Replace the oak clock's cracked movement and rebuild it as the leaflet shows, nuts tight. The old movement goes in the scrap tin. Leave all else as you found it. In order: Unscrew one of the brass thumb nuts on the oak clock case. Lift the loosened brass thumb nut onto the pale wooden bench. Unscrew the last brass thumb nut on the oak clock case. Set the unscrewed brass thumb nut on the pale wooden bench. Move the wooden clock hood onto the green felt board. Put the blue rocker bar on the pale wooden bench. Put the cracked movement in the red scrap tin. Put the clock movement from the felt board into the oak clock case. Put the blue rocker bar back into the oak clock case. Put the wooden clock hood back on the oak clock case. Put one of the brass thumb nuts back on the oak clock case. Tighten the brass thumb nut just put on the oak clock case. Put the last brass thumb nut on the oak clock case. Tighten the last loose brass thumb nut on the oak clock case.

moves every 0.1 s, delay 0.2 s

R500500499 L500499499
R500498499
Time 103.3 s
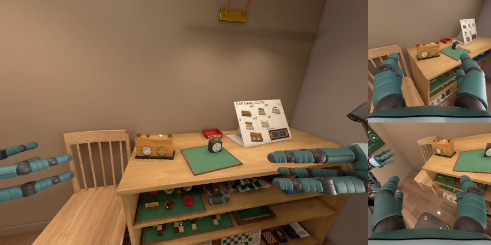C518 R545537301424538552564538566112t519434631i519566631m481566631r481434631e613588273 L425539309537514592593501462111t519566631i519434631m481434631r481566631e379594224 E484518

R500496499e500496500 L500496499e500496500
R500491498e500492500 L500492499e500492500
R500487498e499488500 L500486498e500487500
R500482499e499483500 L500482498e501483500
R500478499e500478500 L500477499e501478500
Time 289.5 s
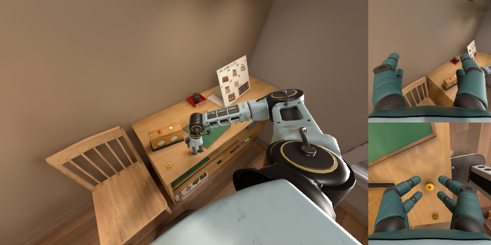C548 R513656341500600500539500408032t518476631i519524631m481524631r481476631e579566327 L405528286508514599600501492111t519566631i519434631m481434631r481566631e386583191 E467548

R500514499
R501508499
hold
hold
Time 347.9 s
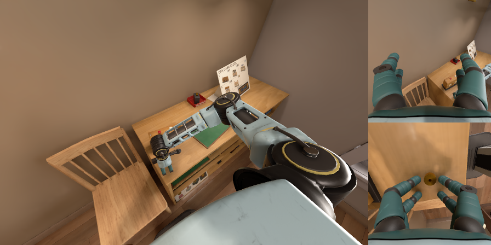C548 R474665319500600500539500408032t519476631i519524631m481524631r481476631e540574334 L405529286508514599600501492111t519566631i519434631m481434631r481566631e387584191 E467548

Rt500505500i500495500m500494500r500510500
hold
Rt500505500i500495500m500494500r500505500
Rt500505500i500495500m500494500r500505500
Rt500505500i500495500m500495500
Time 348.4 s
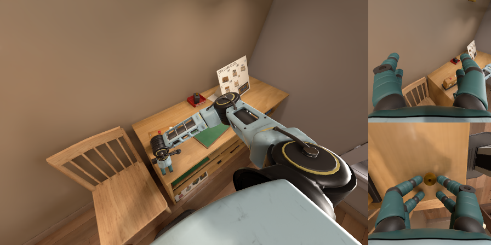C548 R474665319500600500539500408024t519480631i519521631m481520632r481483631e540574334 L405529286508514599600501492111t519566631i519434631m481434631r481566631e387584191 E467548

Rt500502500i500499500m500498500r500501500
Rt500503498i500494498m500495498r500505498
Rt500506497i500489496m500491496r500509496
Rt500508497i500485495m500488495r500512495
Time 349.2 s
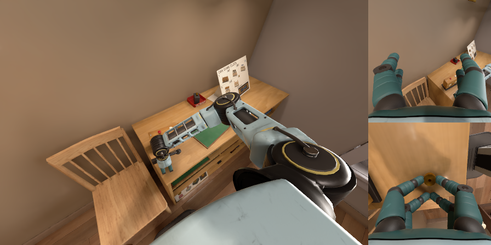C548 R474665319500600500539500408018t519483631i519518631m481507628r481494628e540574334 L405529286508514599600501492111t519566631i519434631m481434631r481566631e387584191 E467548

hold
R501488500
R500475500500500501500e504486505
R498460503504500506500e512478507
R495451508509500511500
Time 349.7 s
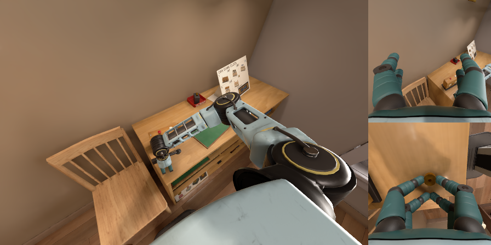C548 R474665319500600500539500408018t519484631i519518631m481507628r481494628e540574334 L405529286508514599600501492111t519566631i519434631m481434631r481566631e387584191 E467548

R489448515512500514500
R483451523512500515500
R475458532510500512500
R469465538507500509500
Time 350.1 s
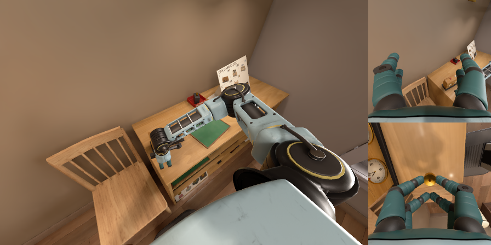C548 R472649321490599508538512408018t519484631i519518631m481507628r481494628e546566336 L405529286508514599600501492111t519566631i519434631m481434631r481566631e387584191 E467548

R465470542503500503500
R463472544499500498500e469488500
R463475544494500492500e457488498
R465478541491500488500
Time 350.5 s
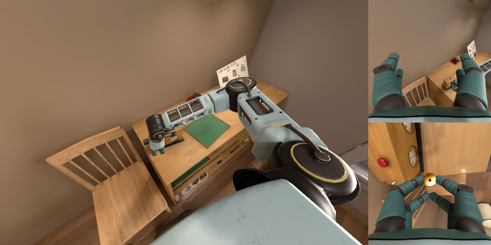C548 R462636334479596517536524410018t519484631i519518631m481507628r481494628e545561337 L405529286508514599600501492111t519566631i519434631m481434631r481566631e387584191 E467548

R473489531489500487500
R482499520489500487500
R491505509492500491500
R497505503495500494500
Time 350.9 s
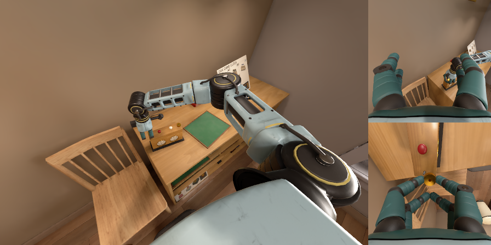C549 R450628348491599508539511408018t519484631i519518631m481507628r481494628e530557335 L405528286507514599600501492111t519566631i519434631m481434631r481566631e386583191 E467548

hold
hold
hold
hold
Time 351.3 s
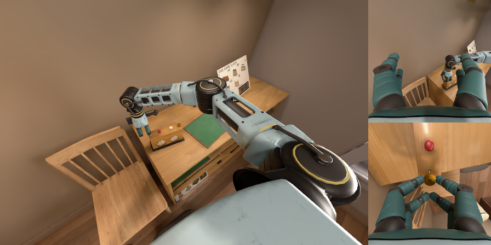C549 R448630350500600499539499408018t519484631i519518631m481507628r481494628e521559332 L405528286508514599600501492111t519566631i519434631m481434631r481566631e386583191 E467548

hold
hold
R502499500
hold
hold
R501499500
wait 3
R502500500
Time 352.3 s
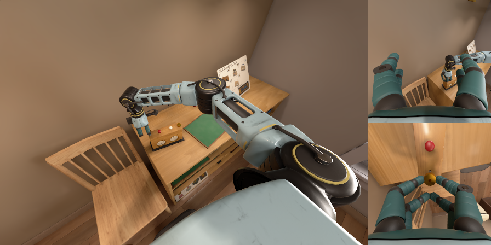C549 R448630351500600499539499408018t519484631i519518631m481507628r481494628e521559332 L405528286508514599600501492111t519566631i519434631m481434631r481566631e386583191 E467548

R504502501
R505504501
R505505501
R504506500
R503506500
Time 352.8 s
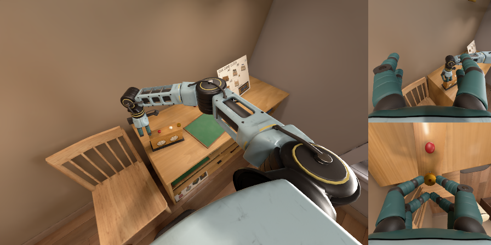C549 R449631351500600499539499408018t519484631i519518631m481507628r481494628e521560333 L405528286508514599600501492111t519566631i519434631m481434631r481566631e386583191 E467548

R502506500
R501506500
R501506499
R501506499
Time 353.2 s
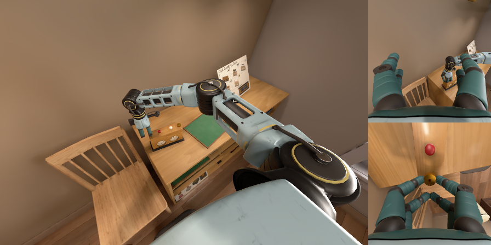C549 R449633351500600499539499408018t519484631i519518631m481507628r481494628e521561333 L405528286508514599600501492111t519566631i519434631m481434631r481566631e386583191 E467548

R502505499
R502503500
hold
hold
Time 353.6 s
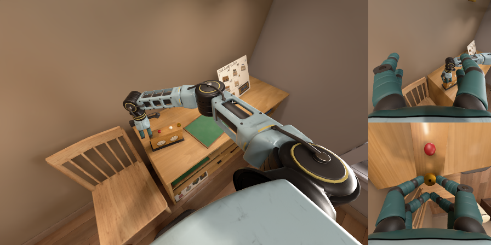C549 R449636351500600499539499408018t519484631i519518631m481507628r481494628e521562332 L405528286508514599600501492111t519566631i519434631m481434631r481566631e386583191 E467548

hold
hold
R501500502500511501500
R501500504500524501500
R501500507500544500500
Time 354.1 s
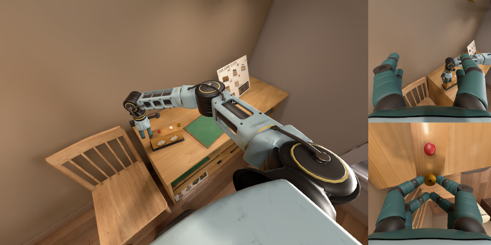C548 R449636351500600499539499408018t518484631i519518631m481507628r481494628e521562332 L405528286508514599600501492111t519566631i519434631m481434631r481566631e387583191 E467548

R501500509500558500500
R503500511500568500500t500507498
R506500511501571500500
R508500510501572500500
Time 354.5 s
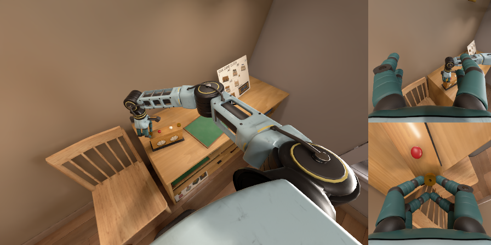C548 R449636354500600499487499401018t518484631i519518631m481507628r481494628e520562332 L405528286508514599600501492111t519566631i519434631m481434631r481566631e386583191 E467548

R510500508500573500500
R512500507500573501500
R513500504500569501500
R510500502500548500500
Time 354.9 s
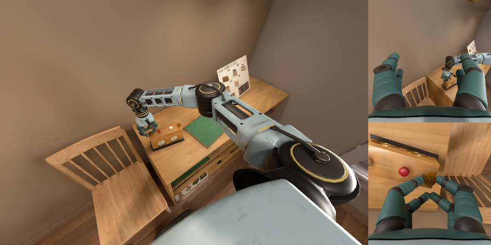C548 R451636357500600500416500446018t518484631i519518631m481507628r481494628e521563332 L405528286508514599600501492111t519566631i519434631m481434631r481566631e386583191 E467548

R506500501500525500500
hold
hold
hold
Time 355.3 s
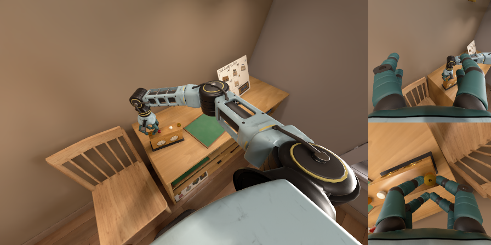C548 R454636358500600500400500497018t518484631i519518631m481507628r481494628e524563334 L405528286508514599600501492111t519566631i519434631m481434631r481566631e386583191 E467548

R501499500500498500500t500505498i500489496m500497499r500503499
R500497499500492499500t500502500i500496499m500499500r500501500
R497497499500473499500t500499500i500501500m500501500r500499500
R494498497500453500500t500497500i500503500m500503500r500497500
R492498495500439500500t500495500i500505500m500505500r500495500
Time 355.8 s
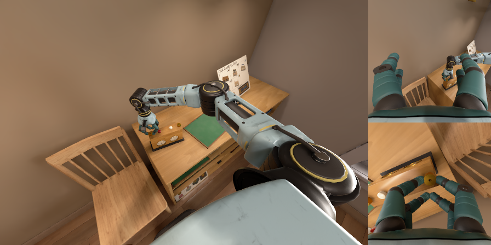C548 R454636358500600500400500495019t518483631i519518631m481507628r481494628e524563333 L405528286508514599600501492111t519566631i519434631m481434631r481566631e386583191 E467548

R492499493500433500500t500493500i500506500m500511502r500488502
R493499491501432500500t500496500i500504499m500512502r500488502e492497497
R495499490500432500500i500500499m500510502r500489502
R497499489500432500500i500498500m500507502r500493502
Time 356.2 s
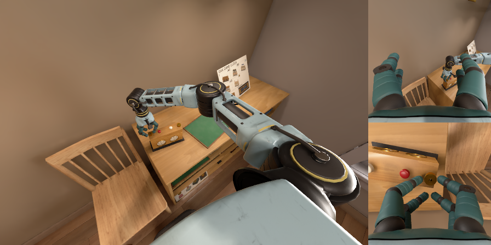C549 R451635357501600500422500437028t519479631i519523631m481512628r481489628e521563332 L405528286508514599600501492111t519566631i519434631m481434631r481566631e386583191 E467548

R500500489500431500500i500498500m500504501
R502500489500431500500
R504500489500432500500
R506499490500432500500r500499500
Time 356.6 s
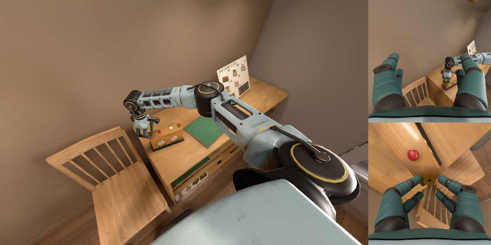C549 R449636353500600500493500400031t519477631i519523631m481522631r481478631e520562332 L405528286508514599600501492111t519566631i519434631m481434631r481566631e387583191 E467548

R508499490500432500500
R510499492500432500500
R511500494500432500500
R511500496500432500500
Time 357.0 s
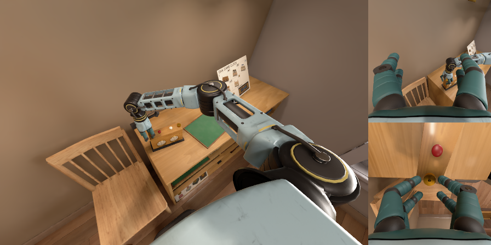C549 R450636350500600500568500427030t519477631i519523631m481523631r481477631e523562333 L405528286508514599600501492111t519566631i519434631m481434631r481566631e387583191 E467548

R512500499500432500500
R512499501500432500500
R512499503500432499500
R511499505500431499500
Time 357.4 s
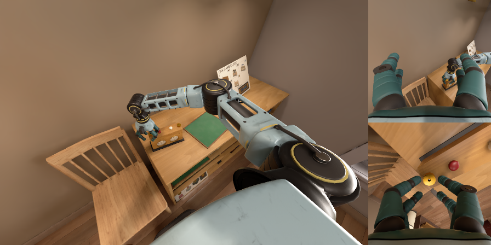C549 R454636348499600500600501500030t519477631i519523631m481523631r481477631e527562334 L405528286508514599600501492111t519566631i519434631m481434631r481566631e387583191 E467548

R510500506500435499500
R507500505499454500500
hold
hold
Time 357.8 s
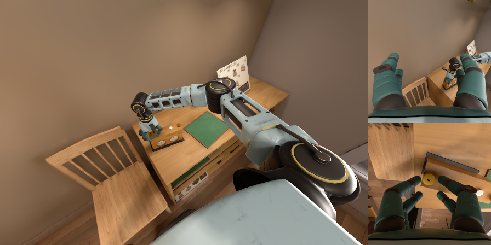C549 R457636350500600500569500573030t519477631i519523631m481523631r481477631e530561335 L405528286508514599600501492111t519566631i519434631m481434631r481566631e387583191 E467548

R501499499
hold
hold
hold
Rt500505500i500495500m500495500r500505500
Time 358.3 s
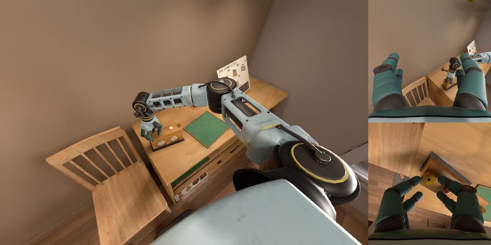C549 R458636350500600499552501585030t519477631i519523631m481523631r481477631e530561335 L405528286508514599600501492111t519566631i519434631m481434631r481566631e387583191 E467548

R501500500
R500500499501501500500t500505500i500495500r500505500
Rt500505500i500495500m500495500r500505500
R501500499500503500500t500499500i500495500m500495500r500505500
R501500499500507500500t500502499i500496499m500497499r500503499
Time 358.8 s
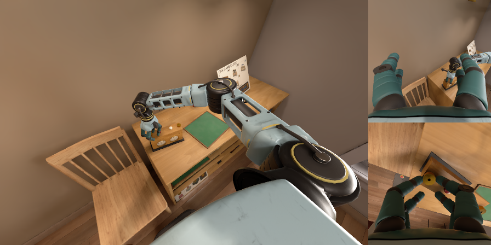C549 R458636350500600499553500585022t519481631i519519631m481518631r481482631e530561335 L405528286508514599600501492111t519566631i519434631m481434631r481566631e387583191 E467548

R499500497500526500500t500505498i500492497m500494498r500506498e496498499
R496500494500545500500t500510497i500488495m500490496r500510496
R493500493500560501500m500491496r500510496
R491500495500566501500t500510497i500487496m500492497r500508497
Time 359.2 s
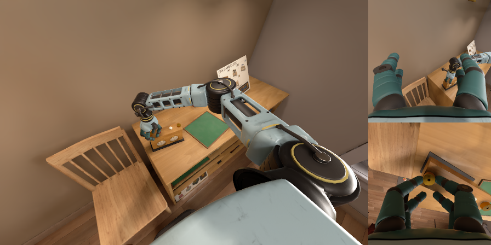C549 R457636350500600500567500574019t518481631i519517631m481513630r481487630e530561335 L405529286508514599600501492111t519566631i519434631m481434631r481566631e387584191 E467548

R491500497500567500500i500487495
R490500499500568500500m500497499
R491500501500567500500
R491499503500568501500
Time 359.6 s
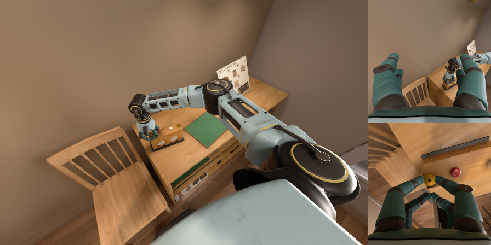C548 R454637348500600500600500506018t518483631i519517631m481507627r481493628e527562335 L405529286508514599600501492111t519566631i519434631m481434631r481566631e387584191 E467548

R492499505500567501500
R493500507500568500500
R495500509500567500500e488499496
R497500510501567500500
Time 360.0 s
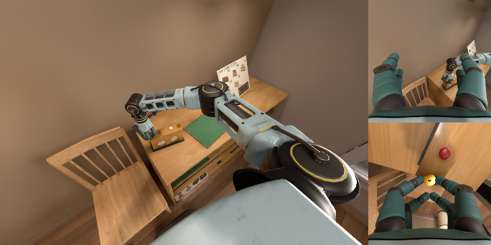C548 R450637349499600500573500432018t518483631i519517631m481507627r481493628e524563333 L405529286508514599600501492111t519566631i519434631m481434631r481566631e387584191 E467548

R499499511501567500500
R501499511500567500500
R504499511500568501500
R506500510500568501500
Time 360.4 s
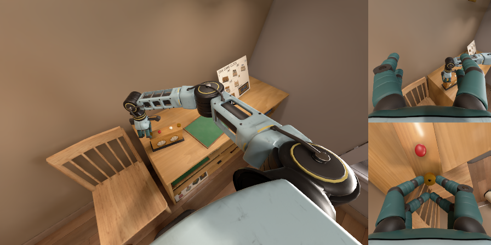C548 R449636353500600500501500400018t518483631i519518631m481507627r481493628e520562332 L405529286508514599600501492111t519566631i519434631m481434631r481566631e387584191 E467548

R508500508501567500500
R509500507500567500500
R510500506500567500500
R511500504500564500500
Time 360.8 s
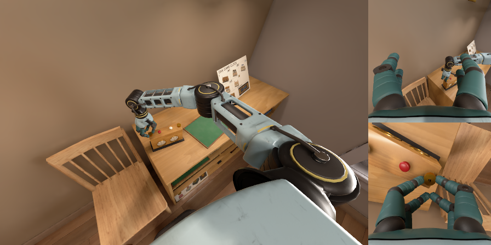C549 R450636356500600500429501430018t518483631i519518631m481507627r481493628e520563332 L405528286508514599600501492111t519566631i519434631m481434631r481566631e387584191 E467548

R509500502500545500500
R505500500
hold
hold
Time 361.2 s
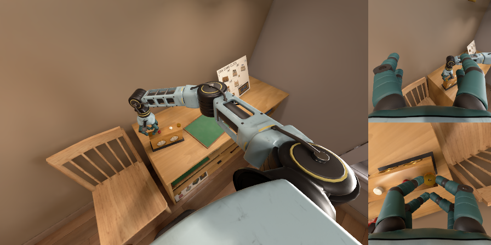C548 R453637358501600500401501490018t518483631i519518631m481507627r481493628e523563333 L405528286508514599600501492111t519566631i519434631m481434631r481566631e387584191 E467548

hold
R501498500500499501500t500506498i500489496m500498499r500502499
R500497499500494501500t500502500i500496499m500499500r500501500
R497497499500474501500t500499500i500501500m500501500r500499500
R494498497500453500500t500497500i500503500m500503500r500497500
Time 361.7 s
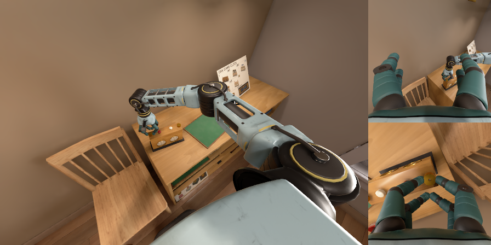C549 R453636358500600500400500492018t518483631i519518631m481507627r481493628e523563333 L405529286508514599600501492111t519566631i519434631m481434631r481566631e387584191 E467548

R492498495500437500500t500495499i500505499m500505500r500495500
R493499492500432500500t500494500i500506500m500511502r500489502
R494499491500430500500t500497500i500504500m500512503r500488503
R496500490501430500500i500501501m500510503r500489503
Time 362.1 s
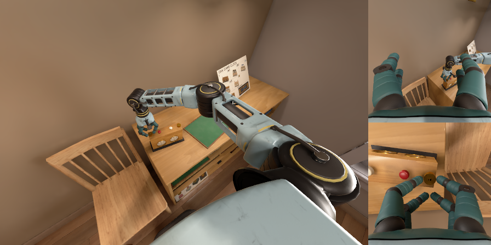C549 R451636357500600500419500441026t518479631i519521631m481510628r481490628e521563332 L405528286508514599600501492111t519566631i519434631m481434631r481566631e387584191 E467548

R498500489501430500500i500499500m500507502
R500500488500430500500i500499500r500496501
R503499488500431500500
R505499489500431500500
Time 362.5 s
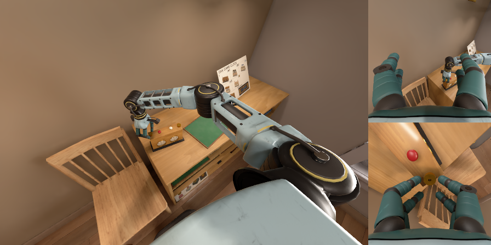C549 R449636353500600500490500400030t518477631i519524631m481521631r481479631e520563332 L405529286508514599600501492111t519566631i519434631m481434631r481566631e387584191 E467548

R507499490500430500500m500501500r500499500
R509500491500430500500
R511500493500430500500
R512500495500430500500e509495504
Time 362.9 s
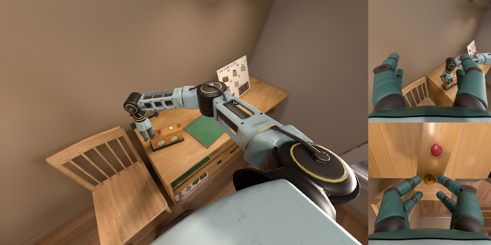C549 R450636350500600500567500426030t518477631i519523631m481522631r481478631e522563333 L405528286508514599600501492111t519566631i519434631m481434631r481566631e387584191 E467548

R512499497500430500500
R512499499500431500500
R512499502500431499500
R511500504500434499500
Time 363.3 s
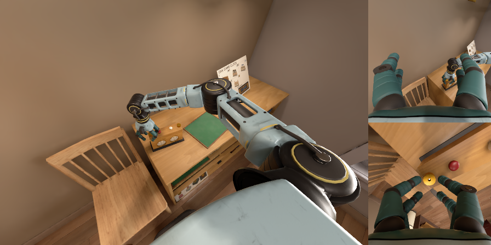C549 R453636348500600500600500501030t518477631i519523631m481523631r481477631e526561334 L405528286508514599600501492111t519566631i519434631m481434631r481566631e387584191 E467548

R508500503500453500500
hold
hold
hold
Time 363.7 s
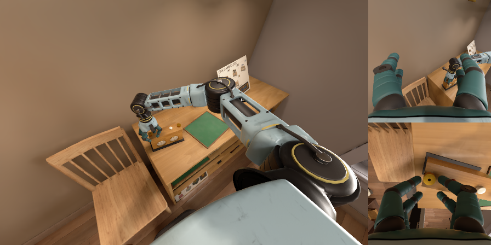C549 R457636349500600500577500564030t518477631i519523631m481523631r481477631e529561335 L405528286508514599600501492111t519566631i519434631m481434631r481566631e387584191 E467548

R501499500500500500500
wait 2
R501500499t500504500i500495500m500495500r500505500
R501501499500501500500
Rt500504500i500495500r500505500
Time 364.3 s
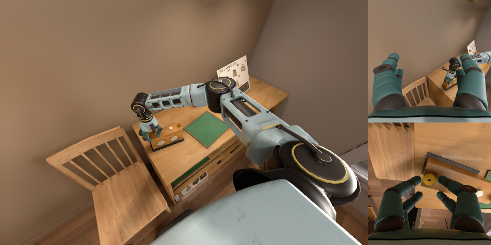C549 R457636349500600500575500567030t518477631i519523631m481523631r481477631e529561335 L405528286508514599600501492111t519566631i519434631m481434631r481566631e387584191 E467548

R501500500500502500500t500504500i500495500m500495500r500505500
R501500499500503500500t500504500i500495500m500495500r500505500
R501500499500507500500t500501499i500497499m500498499r500503499
R498500497500526500500t500504498i500493497m500494497r500506497
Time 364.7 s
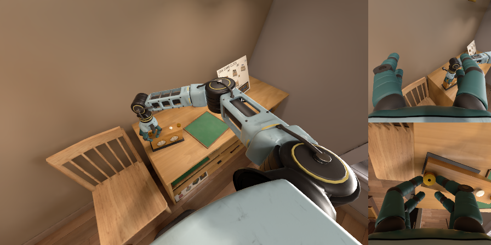C549 R457636349500600500576500565021t518481631i519518631m481517631r481483631e529561335 L405528286508514599600501492111t519566631i519434631m481434631r481566631e387584191 E467548

R495500496500547500500t500507497i500488495m500491496r500510496
R492499496500562500500t500508497i500488495m500490496r500510496
R490499498500568500500t500508497i500488495
R490499500500569500500t500509498i500488496
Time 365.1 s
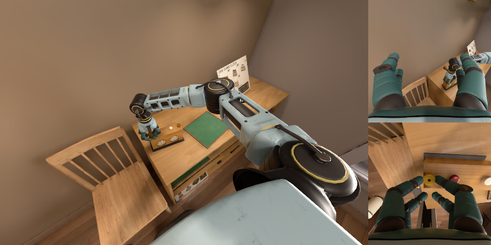C549 R455636348500600500594500535019t518482630i519517631m481510628r481490628e528561335 L405528286508514599600501492111t519566631i519434631m481434631r481566631e387584191 E467548

R490499502501570501500t500508498
R491499504501570501500
R493499507501570501500
R494499508500569500500
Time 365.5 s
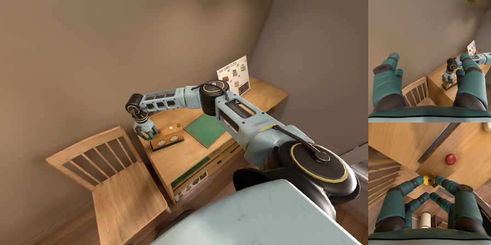C548 R452636349500600500593499464018t518483630i519517631m481507627r481493627e524562334 L405528286508514599600501492111t519566631i519434631m481434631r481566631e387584191 E467548

R496499510500569500500e488499496
R498499511500570500500
R501499511501570501500
R503499511501570501500
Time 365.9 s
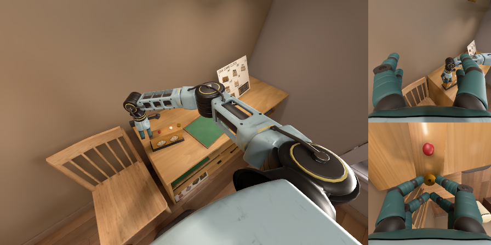C548 R449636352501600500526500404018t518483630i519517631m481507627r481493627e521563332 L405528286508514599600501492111t519566631i519434631m481434631r481566631e387583191 E467548

R505500510500570500500
R507500509500570500500
R509500508500569500500
R511499506500569500500
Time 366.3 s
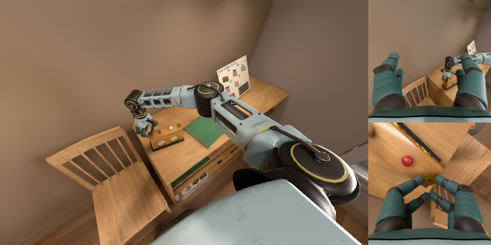C549 R450636355500600500445500416018t518483630i519518631m481507627r481493627e520562332 L405528286508514599600501492111t519566631i519434631m481434631r481566631e387583191 E467548

R512499504500566501500
R509500502500547500500
hold
R503499500500508500500
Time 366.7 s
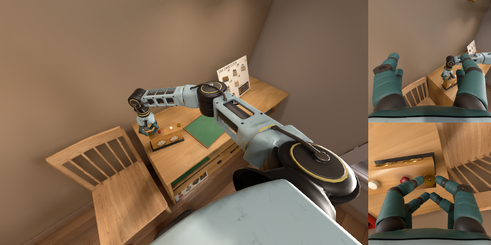C549 R453636358500600500402500481018t518483630i519518631m481507627r481493627e522563333 L405528286508514599600501492111t519566631i519434631m481434631r481566631e387583191 E467548

hold
hold
hold
R501499500500498500500t500505498i500489496r500502499
